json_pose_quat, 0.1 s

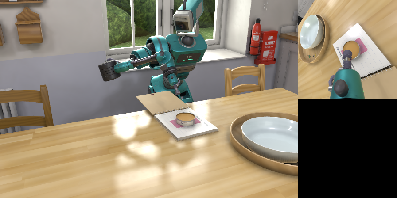R 443 -212 145, 75 1 -66, -26 -91 -31, 40. Camera 1495 -713 606, -87 30 -38, 33 94 -2
{"arm": {"position": [0.443, -0.212, 0.145], "rotation": [0.090, -0.891, 0.189, -0.402], "gripper": 0.040}}

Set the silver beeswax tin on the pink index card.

{"arm": {"position": [0.440, -0.216, 0.152], "rotation": [0.094, -0.886, 0.188, -0.412]}}
